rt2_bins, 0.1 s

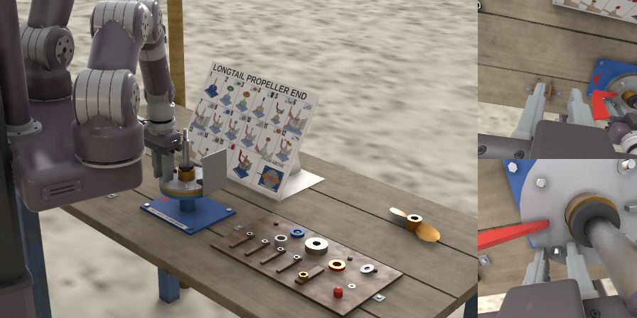R 324 179 101, 0 0 -100, 26 -97 0, 25. L 401 414 307, 0 0 -100, 26 -96 0, 30. Base. Camera -368 -1420 945, 45 79 -42, 87 -50 0

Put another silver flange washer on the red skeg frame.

0 129 128 139 128 128 128 188 128 128 128 128 128 128 173 128 128 128
